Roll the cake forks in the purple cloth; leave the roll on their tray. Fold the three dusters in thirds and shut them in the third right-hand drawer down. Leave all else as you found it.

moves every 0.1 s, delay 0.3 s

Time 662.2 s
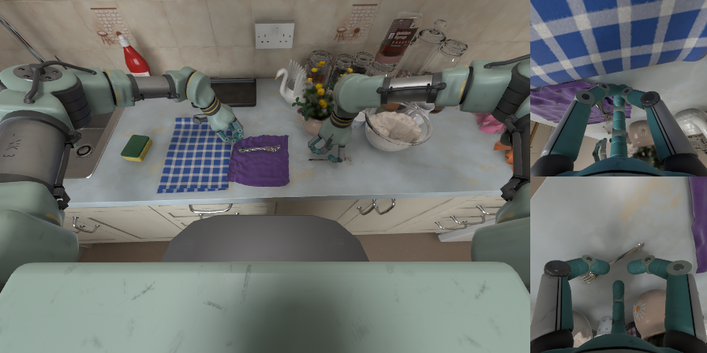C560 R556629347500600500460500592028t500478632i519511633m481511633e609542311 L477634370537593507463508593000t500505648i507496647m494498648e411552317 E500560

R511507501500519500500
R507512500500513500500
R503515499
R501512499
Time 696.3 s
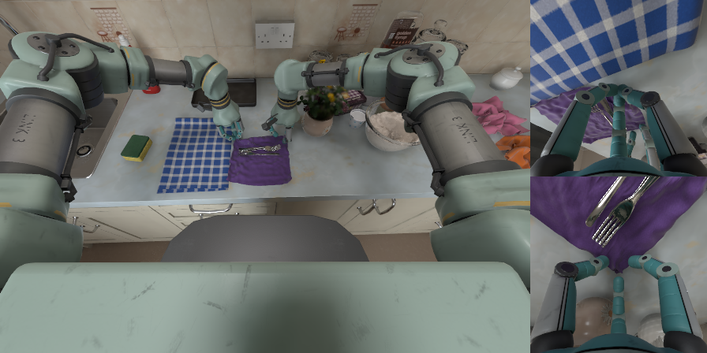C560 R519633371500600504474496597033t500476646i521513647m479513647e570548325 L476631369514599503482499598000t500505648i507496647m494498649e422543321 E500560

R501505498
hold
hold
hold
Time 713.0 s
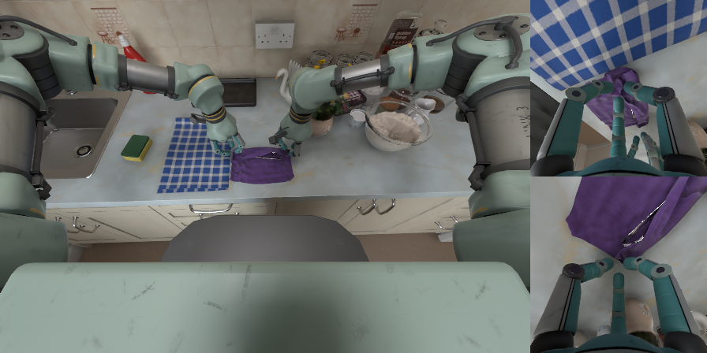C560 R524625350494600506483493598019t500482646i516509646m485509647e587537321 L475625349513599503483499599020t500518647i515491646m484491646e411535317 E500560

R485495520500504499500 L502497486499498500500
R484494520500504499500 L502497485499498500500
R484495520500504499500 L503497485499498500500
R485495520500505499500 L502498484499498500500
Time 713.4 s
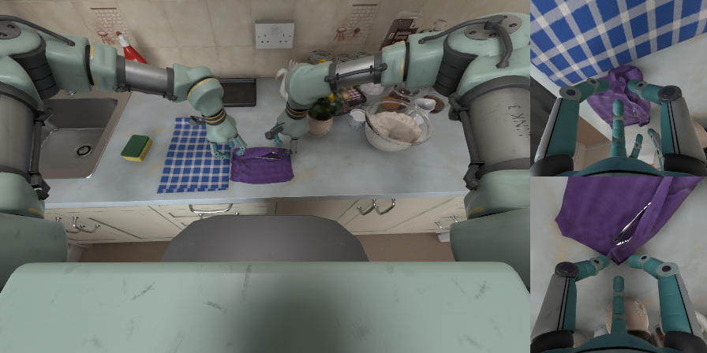C560 R520624356495600506486493599033t500475646i521512646m479512647e581537323 L476625345513599503481500598032t500524647i520488646m479488646e411535317 E500560

R485498520500504500500 L503497484499498500500
R486502521500504500500 L502497485499498500500
R486505521500504500500 L503497485499498499500
R487507520500504500500 L502498485499498500500
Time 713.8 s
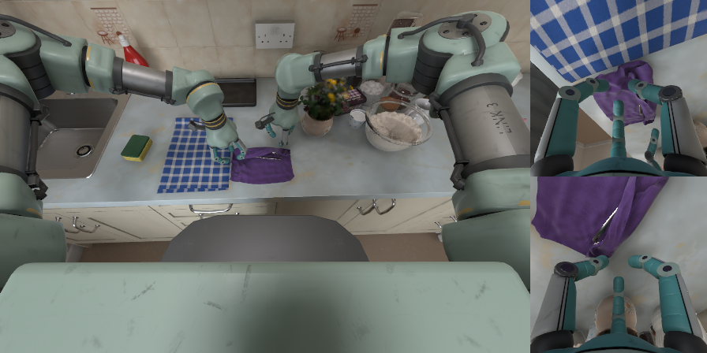C560 R515623362496600506491494599034t500475646i521512646m479513647e573538325 L476624341513599502478501598032t500524647i521488646m479488646e410534316 E500560

R490510516 L503498485499498500500
R493515511501502500500 L502498485499498500500
R497515505501501500500 L503497487499498500500
R499514501 L502498489
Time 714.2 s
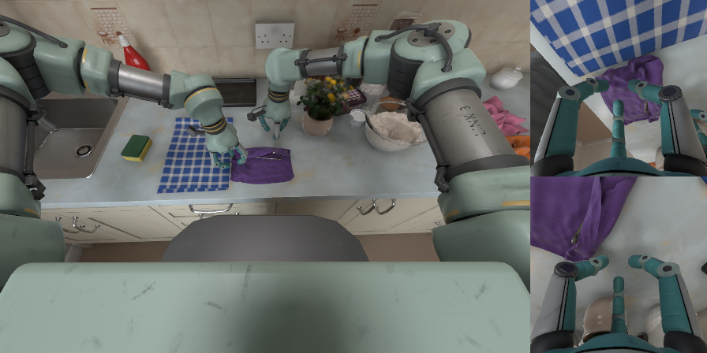C560 R510625370497600505495495600034t500475646i522512646m479513647e564543326 L477624336514599501476502597032t500524647i521488646m479488646e409534316 E500560

hold
L501499496
hold
R501499499
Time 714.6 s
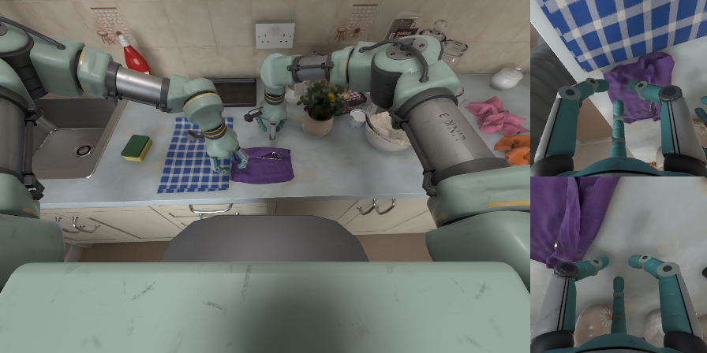C560 R508631372497600506497494600034t500475646i522512646m479513647e562547326 L478623332514599501474503597032t500524647i521488646m479488646e409534316 E500560

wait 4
R501498498
L501499499
hold
hold
hold
R503494495 L502500498
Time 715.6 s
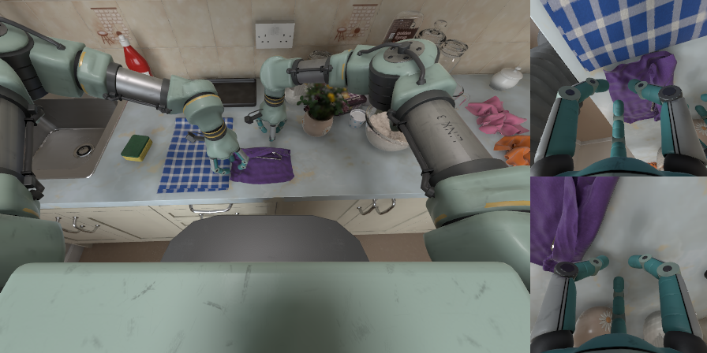C560 R509631372497600506497494600034t500475646i522512646m479513647e562547326 L478624332514599501474503597032t500524647i521488646m479488646e409534316 E500560

R504488491 L502502498500500501500
R507481486 L503503498
R509478481500501500500 L502503498500500502500
R511482475499503500500 L502503497
R511490469498506501500 L502503497500500502500
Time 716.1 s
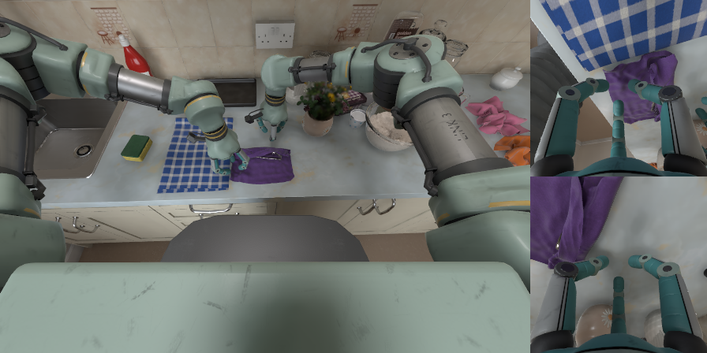C560 R509628370497600506496494600034t500475646i522512646m479513647e565544326 L478624332513599500474503597032t500524647i521488646m479488646e410535316 E500560

R511497466497507501500 L502504498
R511498466497508501500 L503504498500500502500e508500504
R511499465497507500500 L502504498
R511499465497507500500 L502503498500500502500
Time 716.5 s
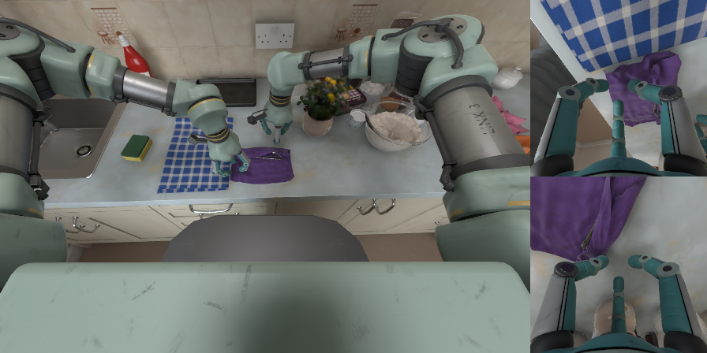C560 R513624361496600505502495600034t500475646i522512646m479513647e572538325 L479626331511599500474503597032t500524647i521488646m479488646e411535317 E500560

R511499465498507500500 L502503498
R511499465498507500500 L502503498500500502500
R510502466498508500500e511491496 L502503498
R509505467498508500500 L502503498500500502500
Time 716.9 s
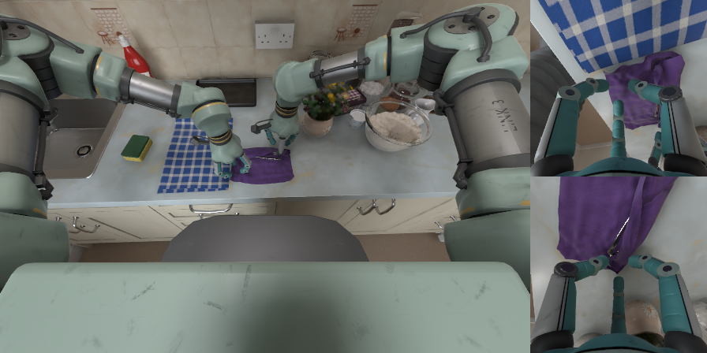C560 R517624349496600502510498599034t500475646i522512646m479513647e578535324 L479628331509600500474503597032t500524647i521488646m479488646e413535318 E500560

R508511468498507500500 L502504497
R507514470499507500500 L502504497500500502500
R506514475499506500500 L501504497
R505512480500505500500 L502503498500500502500
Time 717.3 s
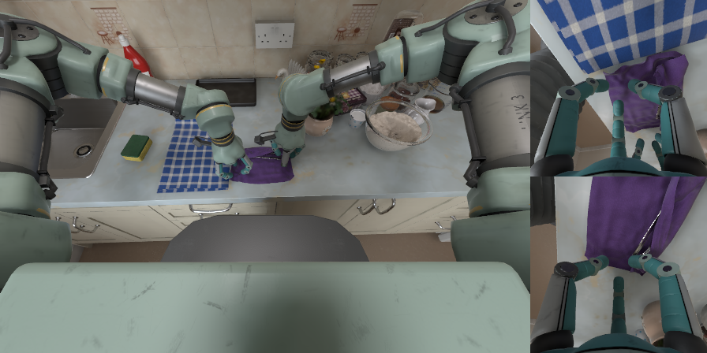C560 R520626338496600500520500598034t500475646i522512646m479513647e581531323 L480629331507600500474502597032t500524647i521488646m479488646e415536319 E500560

R503506488 L501502498
hold
hold
hold
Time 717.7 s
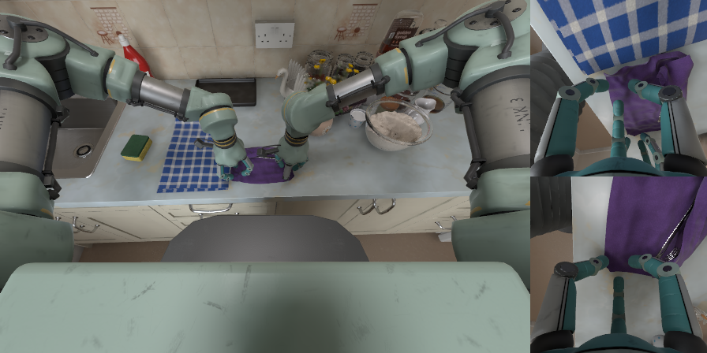C560 R522630331496600500526501597034t500475646i522512646m479513647e583533322 L480631330505600500474502597032t500524647i521488646m479488646e417536320 E500560

hold
hold
R500499499
hold
R499500499
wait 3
R501499499500496500500 L500499499
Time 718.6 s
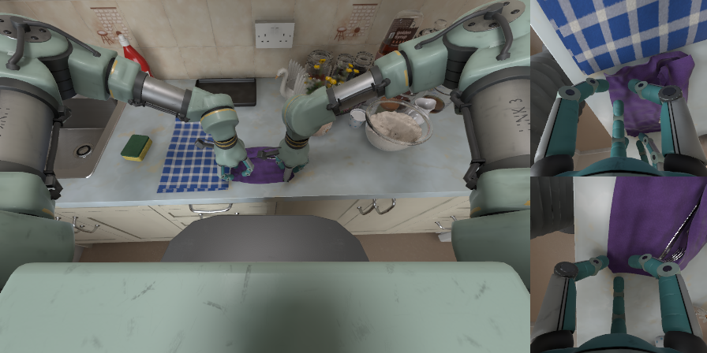C560 R521631331496600500526501597034t500475646i522512646m479513647e582534323 L480631330505600500474502597032t500524647i521488646m479488646e417537320 E500560

R501499499500492500500 L500500499
R501500500500485499500 L500501499500500501500
R500501500500481499500 L500501499
R500501500500477499500 L500501499
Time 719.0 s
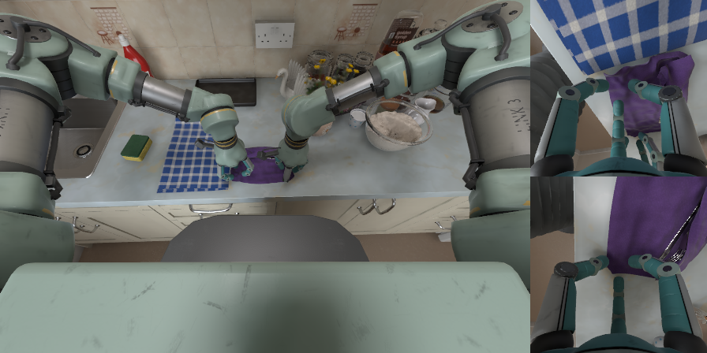C560 R522631331496600500520501598034t500475646i522512646m479513647e583534323 L480631330505600500474502596032t500524647i521488646m479488646e417537320 E500560

R500501500501477500500 L500501500501500501500
R501501500501476500500 L500501499
R501502500501477499500 L500501499500500502500
R501502500500476499500 L500501499
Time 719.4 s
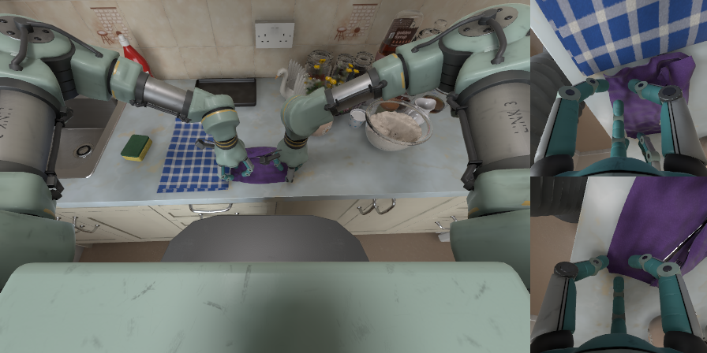C560 R522632331497600500494500600034t500475646i522512646m479513647e583536323 L480632330504600500474501597032t500524647i521488646m479488646e418537320 E500560

R500501500500477499500 L500501499500500502500
R501501500500476499500 L500501499
R501501500501477499500 L500501499
R501502499501477499500 L500501499500500501500
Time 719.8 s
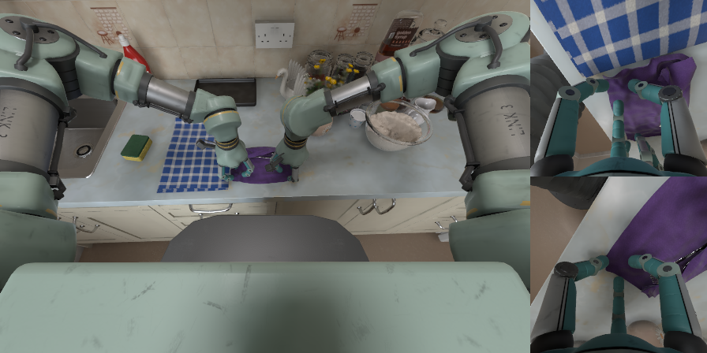C560 R522633332498600499466500594034t500475646i522512646m479513647e583538323 L480632331502600500474501596032t500524647i521488646m479488646e419537321 E500560

R500501499501477499500 L500501499
R500501499500480499500 L500501499500500501500
R500500500500485500500 L500501499
R500500500500492500500
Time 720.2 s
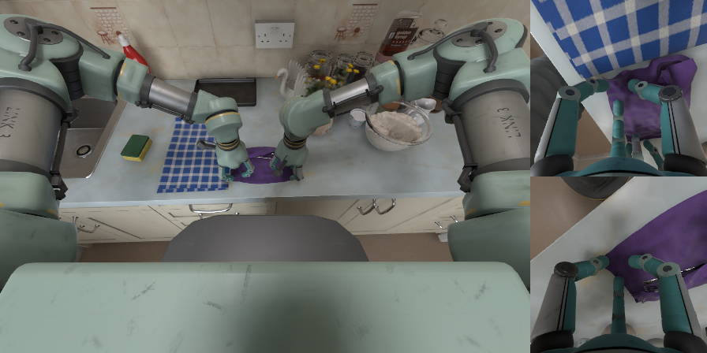C560 R522633332500600500444500583034t500475646i522512646m479513647e583540323 L480633331501600500474500597032t500524647i521488646m479488646e420537321 E500560

L500500499
hold
hold
hold
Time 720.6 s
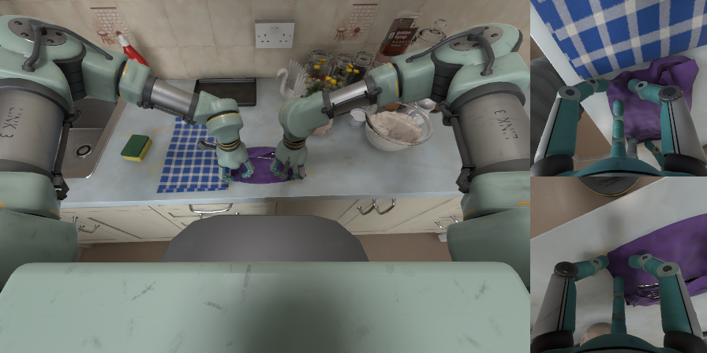C560 R522634332500600499433500574034t500475646i522512646m479513647e583541323 L480634331501600500474500597032t500524647i521488646m479488646e420538321 E500560

hold
R500500498 L500500499
R500501498 L500501498
R501503498 L500503498
R501503498 L500503498
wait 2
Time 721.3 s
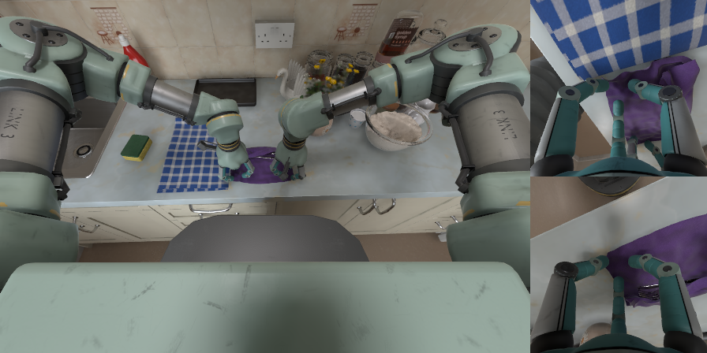C560 R522634332500600500433500574034t500475646i522512646m479513647e583541323 L480634331501600500474500597032t500524647i521488646m479488646e420538321 E500560

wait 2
R500500499 L500500499
R500502499 L500502499
R500503499 L500503499
R500503498 L500503499
L500503499500500501500
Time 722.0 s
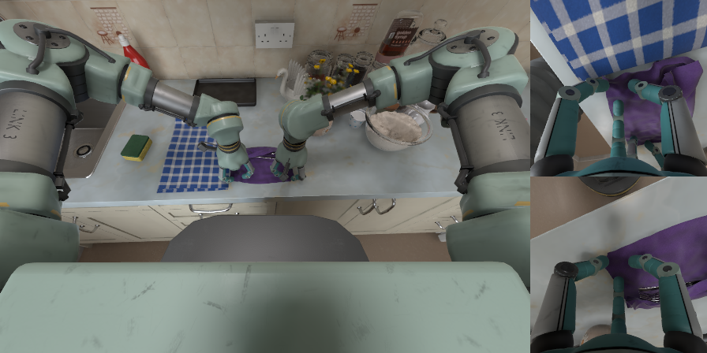C560 R522636332500600500433500575033t500475646i522512646m479512647e583542323 L480636331501600500474500597032t500524647i521488646m479488646e420539321 E500560

R500502498 Li501500501
L500502499
Ri501500501m499501501 Lm499500501
L500501499
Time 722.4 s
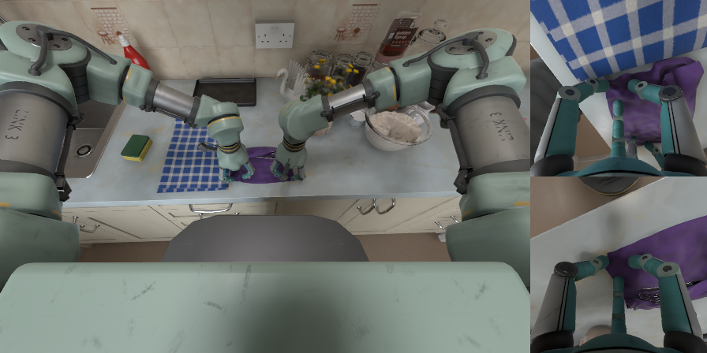C560 R522636332500600500433500575033t500475646i521512646m479512646e583542324 L480636331500600500474500597032t500524646i520488646m480488646e421540322 E500560

hold
Rm498501501
Li502500501
Ri502501501m498502501
Lm498500501
Lt500500501
Rt500504500i498499501m502499501 Lt500496501i498502501m502502501
Ri497498500m504498500 Lt500495500i496502500m504502500
Rt500505500i496498500 Lt500494500m504503500
Rt500505500i496498500m504498500 Lt500494500i495502500m505503500
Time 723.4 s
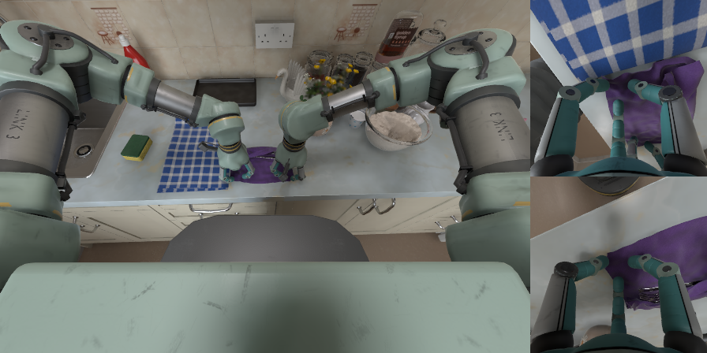C560 R522636332500600500433500575032t500476646i521512646m479512646e583542323 L480636331500600500474500597031t500523647i521488647m480488647e421539322 E500560

Rt500505500i496498500m504498500 Lt500495500i496502500
R501501498t500505500 Lt500495500i496502500m504503500
Rt500505500i496497500m503498500 L499502498t500495500i496503500m505503500
Rt500505500m503498500 Lt500495500i496502500m505503500
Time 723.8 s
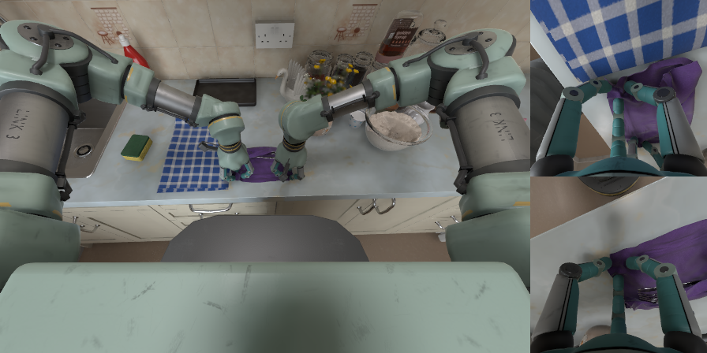C560 R522636332500600500433500575023t500482646i517510646m483509646e583542323 L480636331500600500474500597020t500516647i516491646m484491647e421539322 E500560

R501502499t500505500i500499500m503498500 Lt500495500i496502500m500500499
Rt500505500m504498500 Lt500495500i496502500m500499499
Rt500505500 Lt500494500i496503500
Rt500505500m504498500 Lt500495500i496503500
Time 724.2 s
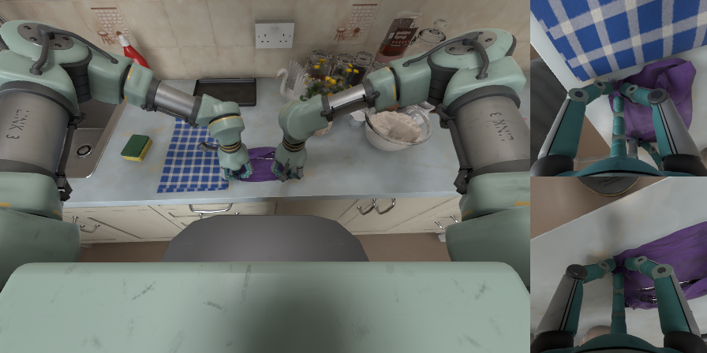C560 R522636332499600500433500575014t500489647i515510647m487507646e583542323 L480636331501600500474500597010t500510647i511493647m486493647e421539322 E500560

Rt500505500 Lt500499500i498503500
Rt500505500m504498500 Lt500486492i484511489m517510491
Rt500505500m504497500 L499502498t500474482i470519474m531518478
Rt500506497i493496497m507495496 Lt500466473i462524460m536521466
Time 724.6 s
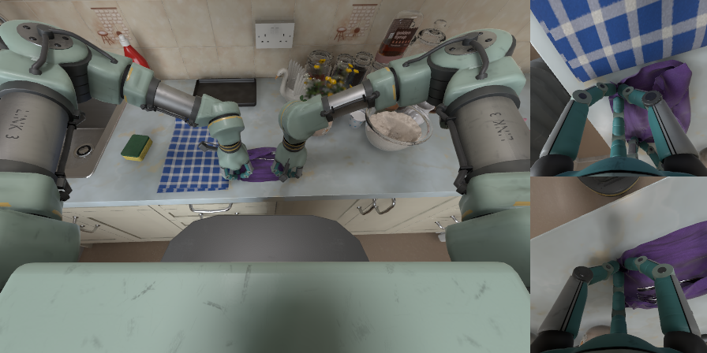C560 R522636332500600500433500575008t500493647i516510646m490506646e583542323 L480635331500600500474500597007t500506648i509493648m485491647e421539322 E500560

R500502499t500520487i476486486m523485483 Lm530518470
Rt500531476i465480471m535478466 Lm529518471
Rt500532473i468482470m537476461 L500502499
Ri474483474
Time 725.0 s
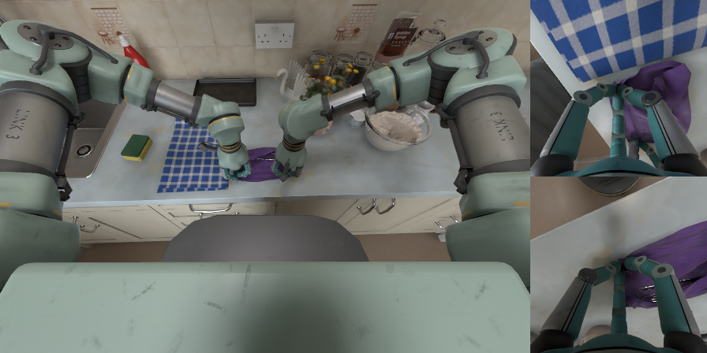C560 R522636332500600500433500575004t500496647i513507645m492507647e583542324 L480636331500600500474500597000t500505647i507493647m494496642e421539322 E500560

Rt500532474i476482476
L500501498
hold
R500502499
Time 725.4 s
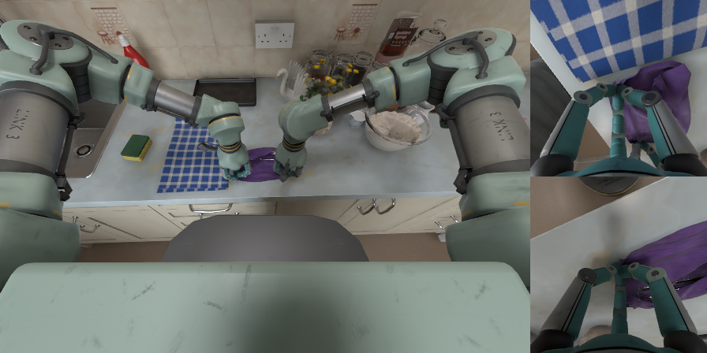C560 R522636332500600500433500575000t500497646i502505640m493508646e583542323 L480636331500600500474500597000t500505647i507493646m494496642e421539322 E500560

hold
L499502499
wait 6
R501500499 L499500499500500499500
R502498500500501502500 L498498500500500498500
R502496500500502503500 L498496501500500497500
R502494500500502503500 L497494501500500497500
R502492500500502503500 L498492501500500497500
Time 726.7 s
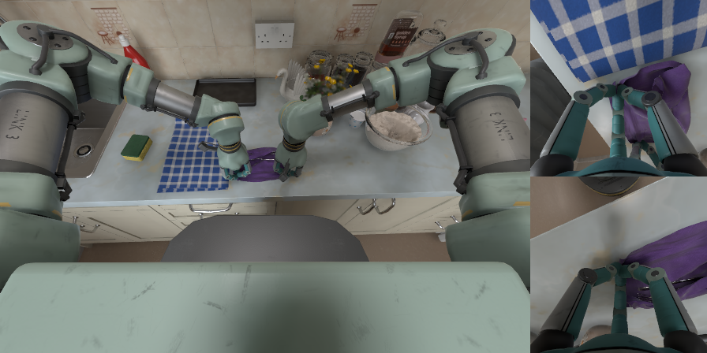C560 R522636332500600500433500575000t500497646i502505640m493508646e583542323 L480636331501600500474500597000t500505647i507493646m494496642e420539321 E500560

R503491500500502503500 L497492500500500497500
R503492500500502503500 L498492501500500497500
R503493500500502503500 L497492501500500497500
R503493501500502503500 L498492502500501497500
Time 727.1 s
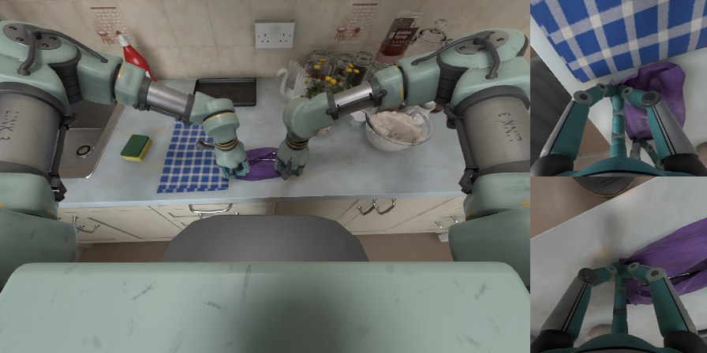C560 R523634333496600500436497576000t500497646i502505640m493508646e587541322 L479634332505600500474501597000t500505647i507493646m494496642e417539320 E500560

R502494501500502503500 L498494501500501497500
L499496500
R501497499
hold
